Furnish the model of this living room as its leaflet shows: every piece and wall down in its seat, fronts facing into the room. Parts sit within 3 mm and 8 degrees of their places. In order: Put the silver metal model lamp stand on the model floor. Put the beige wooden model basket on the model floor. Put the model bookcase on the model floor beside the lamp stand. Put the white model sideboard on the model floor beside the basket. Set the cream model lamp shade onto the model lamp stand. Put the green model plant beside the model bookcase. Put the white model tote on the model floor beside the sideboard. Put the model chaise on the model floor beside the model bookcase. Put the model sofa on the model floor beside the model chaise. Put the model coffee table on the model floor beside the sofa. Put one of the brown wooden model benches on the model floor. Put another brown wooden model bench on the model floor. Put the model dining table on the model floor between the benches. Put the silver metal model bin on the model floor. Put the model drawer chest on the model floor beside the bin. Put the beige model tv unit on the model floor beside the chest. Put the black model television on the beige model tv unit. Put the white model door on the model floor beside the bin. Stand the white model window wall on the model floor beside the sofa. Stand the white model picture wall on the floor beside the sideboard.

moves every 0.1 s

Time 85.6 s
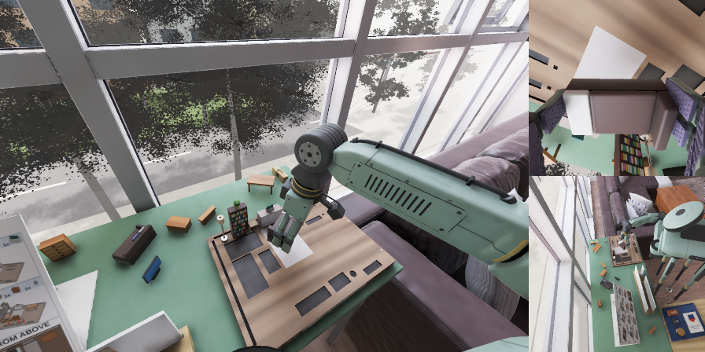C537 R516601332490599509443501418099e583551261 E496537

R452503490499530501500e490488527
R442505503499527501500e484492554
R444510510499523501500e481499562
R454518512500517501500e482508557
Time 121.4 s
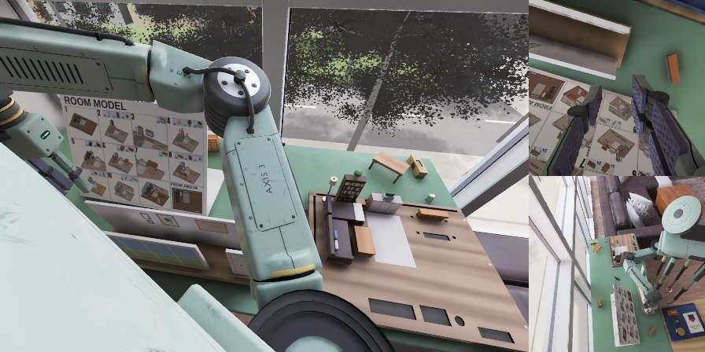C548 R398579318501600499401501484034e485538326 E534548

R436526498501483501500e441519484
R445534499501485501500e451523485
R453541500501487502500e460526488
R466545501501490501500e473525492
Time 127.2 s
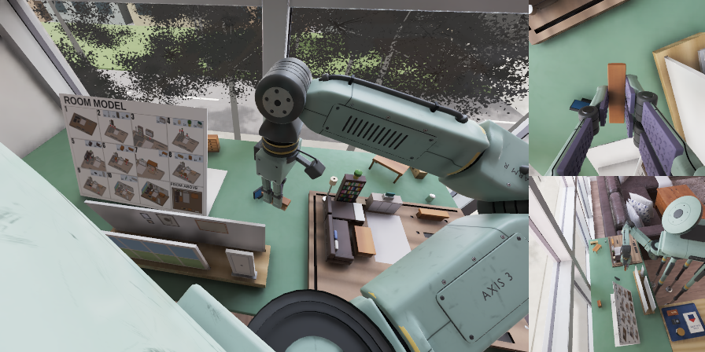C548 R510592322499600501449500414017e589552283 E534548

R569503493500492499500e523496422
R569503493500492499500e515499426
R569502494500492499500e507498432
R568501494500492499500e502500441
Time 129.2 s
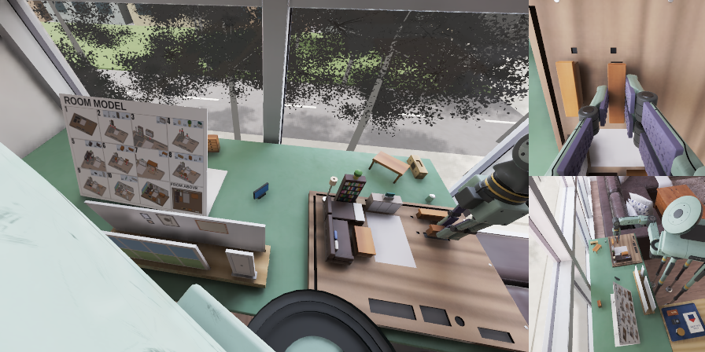C548 R612611311499600500484500401017e595561223 E534548

R500502500
hold
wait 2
R500501500
R500503500
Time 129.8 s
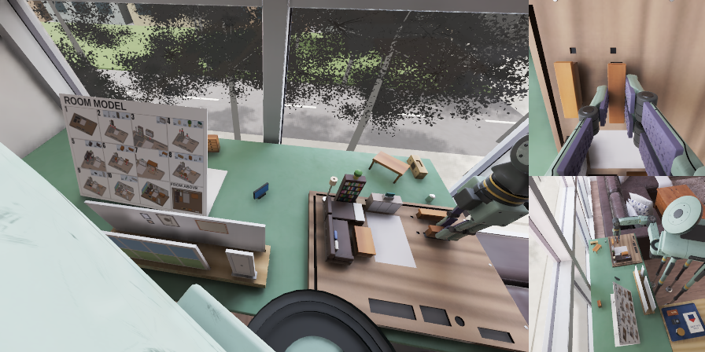C548 R612612311499600500484500401017e595562223 E534548

R499504500
R499504500
R500504500
R501504500
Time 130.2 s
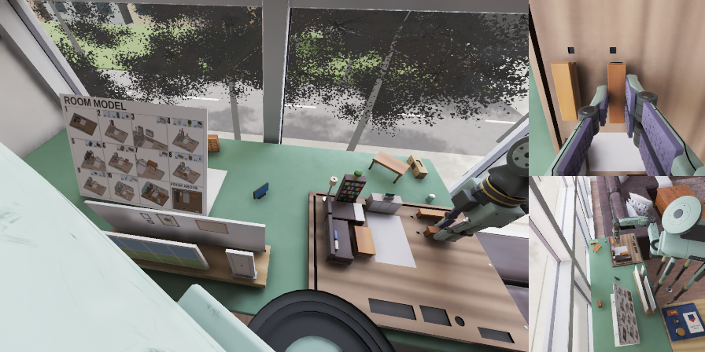C548 R611613311499600500484500401017e595563223 E534548

hold
R500501500
hold
hold
R500500500500500500510
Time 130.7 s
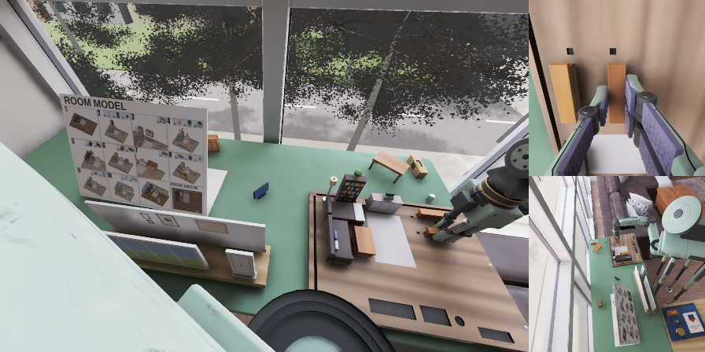C548 R611614311499600500484500401017e595563223 E534548

R500500500500500500506
hold
hold
hold
hold
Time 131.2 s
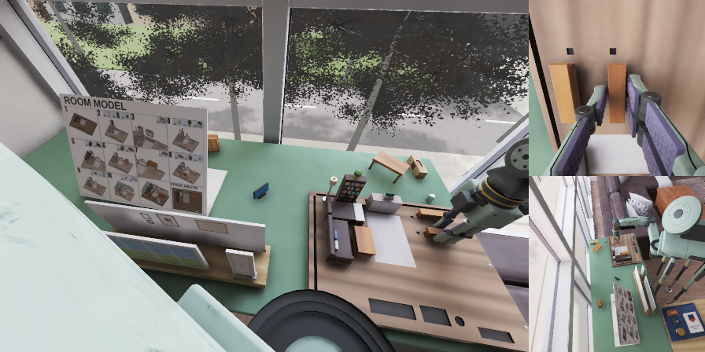C548 R611614311499600500484500401023e595563223 E534548

R500491500
R500482502
R499478514500504500500e501485513
R497480529500509500540
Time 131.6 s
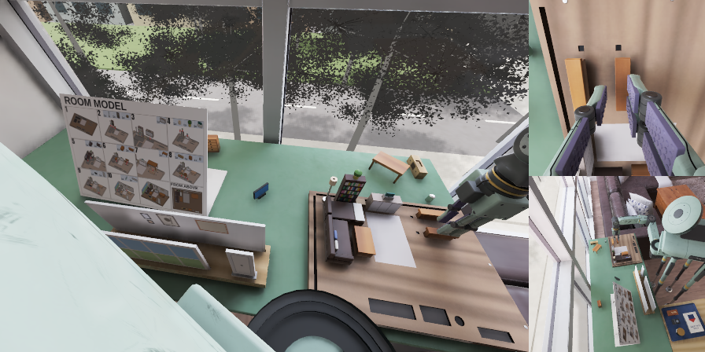C548 R611607315499600500480500402023e595560225 E534548

R495487547500515500540
R494494559500518500540e506491556
R494497567500520499540e503492565
R494496566500520499539e498493564
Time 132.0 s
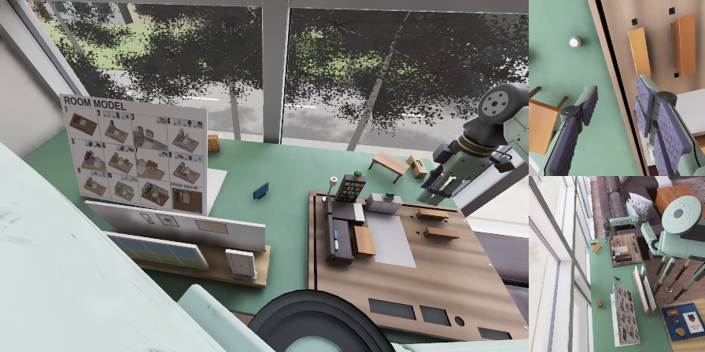C548 R609604339499600499456499410049e598556247 E534548

R493497565501520499500e494495563
R494498562501519499500e490496560
R495498554501517499500
R495497546501515499500
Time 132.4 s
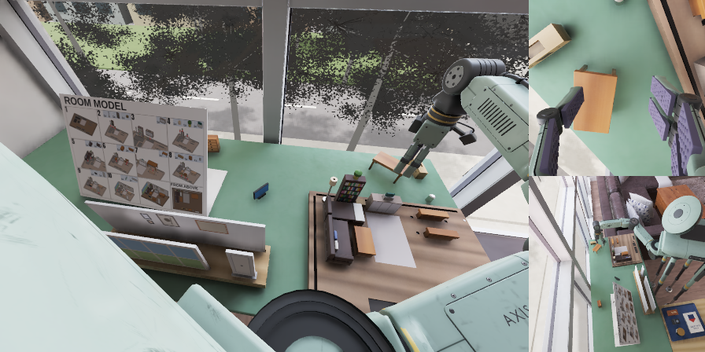C548 R606603363499600500435499424075e594554272 E534548

R496501537501512499500
R497504530501509499500
R499509517500506499500
R500510507
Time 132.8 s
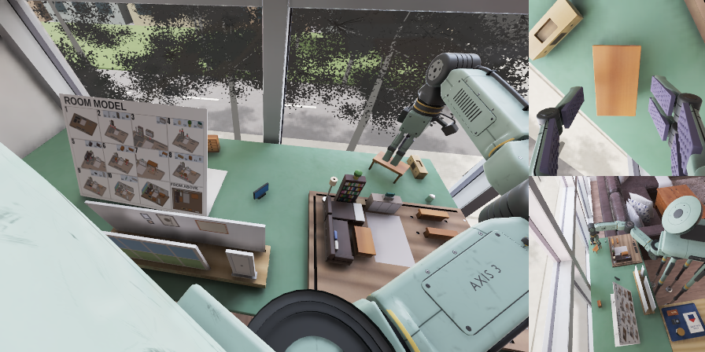C548 R605605373500600499426499433075e589556285 E534548

R501508501
hold
hold
hold
R500505499
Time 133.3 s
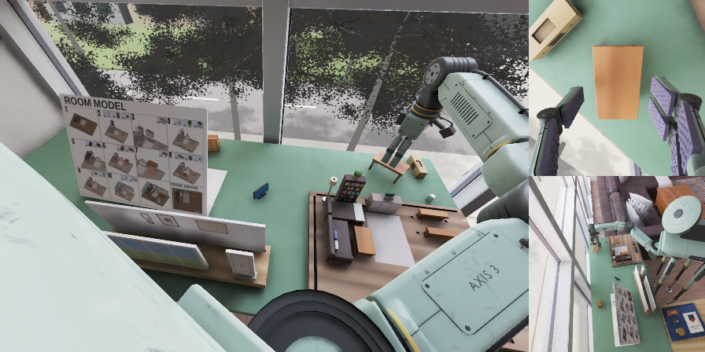C548 R605607373500600500426500433075e590557285 E534548

R500510499e501501496
R500514499
R500514500
R499513499
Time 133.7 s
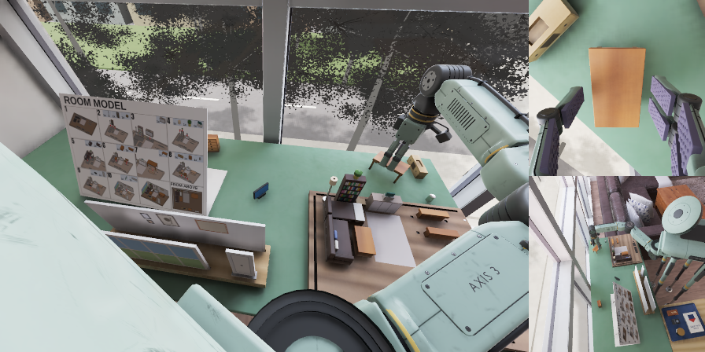C548 R605611373500600500426500433075e590558284 E534548

R500509500
R500504500
hold
hold
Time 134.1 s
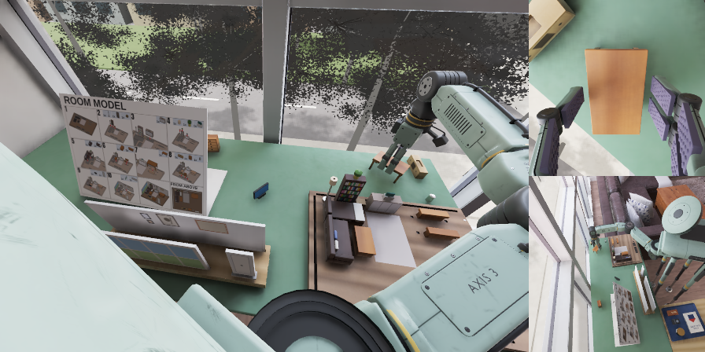C548 R605614373500600500426500432075e591559284 E534548

R500500500501499500473
hold
R500500500500500500500
R500500500
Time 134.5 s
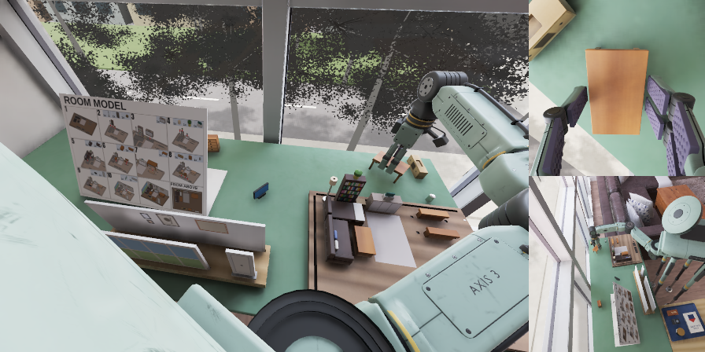C548 R605614373500600501427500432063e591559284 E534548

hold
hold
hold
hold
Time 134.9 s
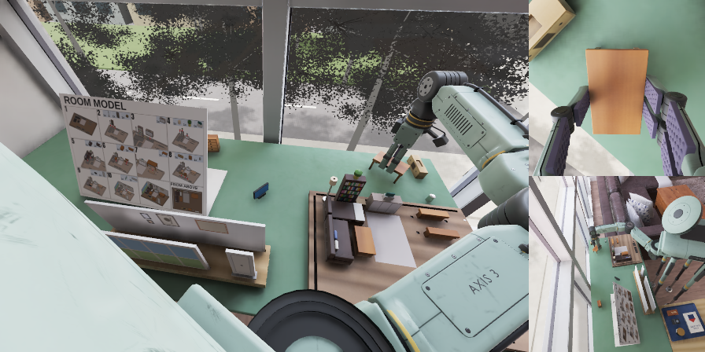C548 R605614373500600500427500432057e591559284 E534548

hold
hold
R500492500
R500482500
R500469498500499500500
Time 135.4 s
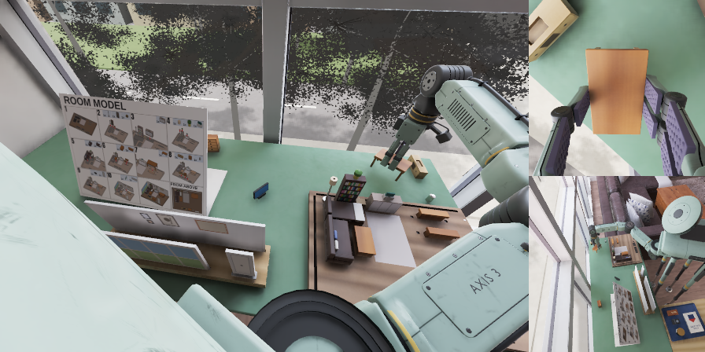C548 R605609373500600500427500432057e591558284 E534548

R501462493500498500500e497480496
R503463477500493500500e503479480
R506469460500488500500e509482463
R508480446500482501500e513490448
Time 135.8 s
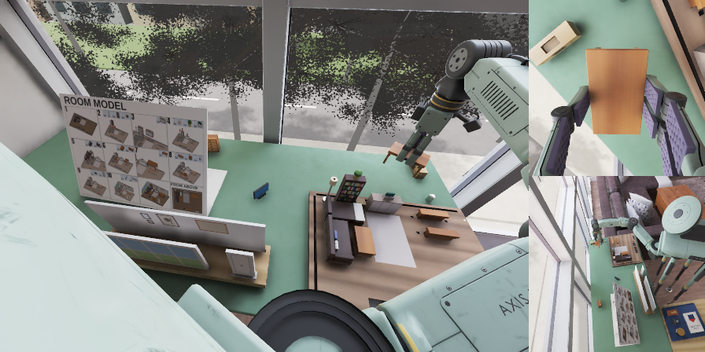C548 R607595362501600501436501423057e592550276 E534548

R509488439499478501500e513496442
R509495436499476501500e511501439
R509498436499476501500e507504439
R508501439499477501500e503506443
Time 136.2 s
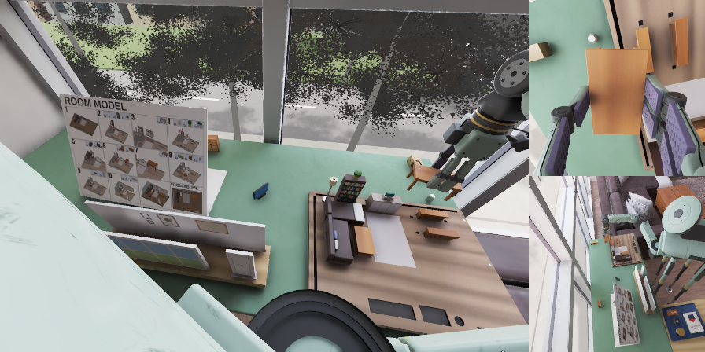C548 R610593336500600501464501407057e596550251 E534548

R508503444499480500500e500509448
R507511454499485500500e499512457
R505521467499490501500e499515468
R502527482499494501500e500514481
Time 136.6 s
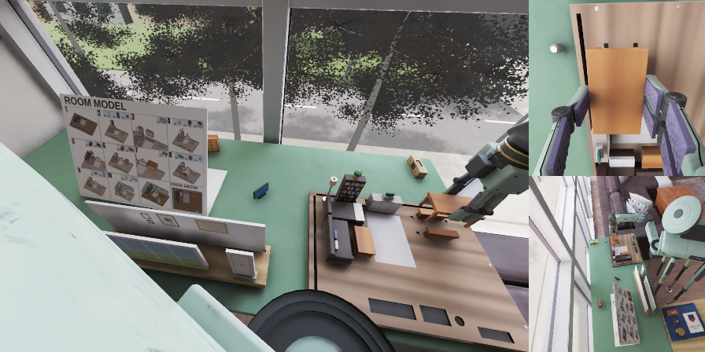C548 R613598319500600501483501401057e596554233 E534548

R501526493
R500521499
R500515500
R500509500
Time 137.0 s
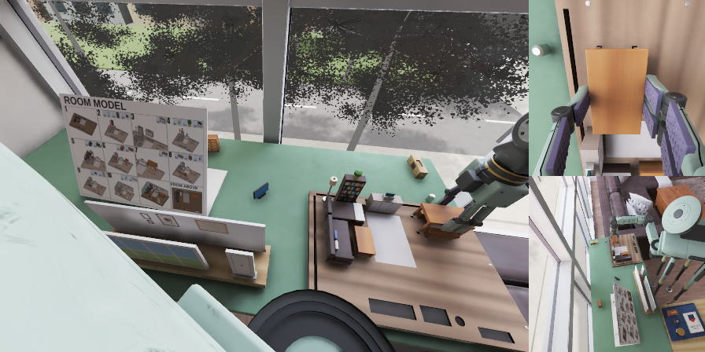C548 R613606318500600500485500401057e597559230 E534548

R501504500
hold
R500501500
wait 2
R500501500
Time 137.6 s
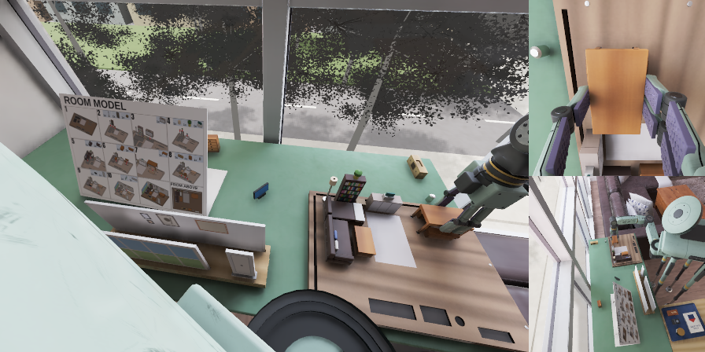C548 R613607318500600500484500401057e597560230 E534548

R499502499
R499504499
R500504500
R500504500
